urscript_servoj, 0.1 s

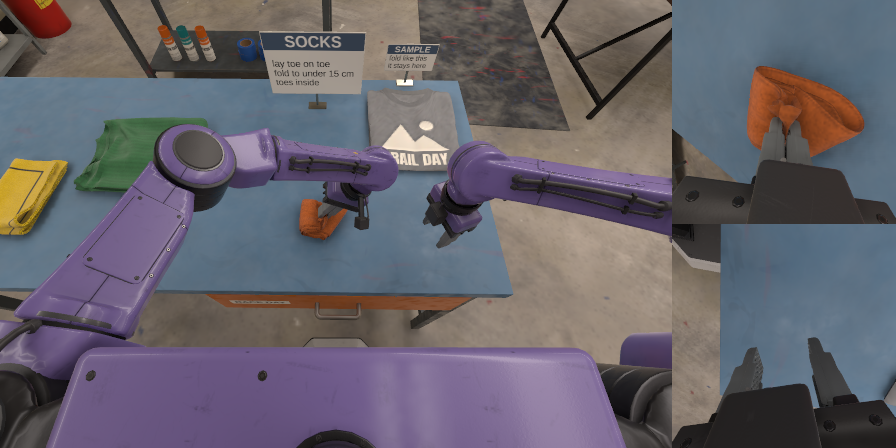R joints 95 64 69 128 -71 -90 -20, 389 -218 963, 0 0 -100, 94 35 0, 50. L joints 87 -7 59 65 -54 -110 109, 478 29 885, -1 52 -85, 1 -85 -52, 6. Torso joints 840. Base. Head 0 63. Camera 113 0 1536, 45 0 -89, 0 -100 0
servoj([1.6620, 1.1235, 1.2028, 2.2260, -1.2475, -1.5739, -0.3541]) # right
rq_move(121) # right
servoj([1.5108, -0.1178, 1.0227, 1.1420, -0.9358, -1.9234, 1.9049]) # left
rq_move(239) # left
set_torso([0.840])
set_base([0.000, 0.000, 0.0000])
set_head([0.0005, 1.0996])

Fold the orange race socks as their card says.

servoj([1.6622, 1.1225, 1.2028, 2.2259, -1.2472, -1.5743, -0.3530]) # right
servoj([1.5166, -0.0843, 1.0419, 1.1796, -0.9642, -1.8756, 1.8868]) # left
rq_move(198) # left
set_base([0.000, 0.000, -0.0003])
